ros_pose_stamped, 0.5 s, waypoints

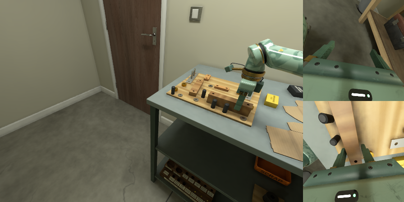R 591 -495 895, 0 0 -100, 61 -79 0, 46. L -113 357 383, -86 -8 -51, -27 91 31, 110. Base. Head -14 34. Camera 225 -22 1233, 80 -20 -56, -25 -97 0
right_pose: {position: {x: 0.5909, y: -0.4951, z: 0.8948}, orientation: {x: -0.946, y: -0.325, z: 0.000, w: 0.000}}
right_gripper: {position: 0.0455}
left_pose: {position: {x: -0.1126, y: 0.3569, z: 0.3834}, orientation: {x: 0.198, y: -0.846, z: -0.068, w: 0.491}}
left_gripper: {position: 0.1100}
base: {forward: 0.0000, left: 0.0000, turn_left: 0.000}
head: {pan: -0.248, tilt: 0.599}

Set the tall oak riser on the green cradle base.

right_pose: {position: {x: 0.5909, y: -0.4951, z: 0.8868}, orientation: {x: -0.944, y: -0.330, z: -0.001, w: 0.000}}
left_pose: {position: {x: -0.1127, y: 0.3564, z: 0.3833}, orientation: {x: 0.198, y: -0.847, z: -0.068, w: 0.489}}
base: {forward: -0.0001, left: 0.0000, turn_left: 0.000}
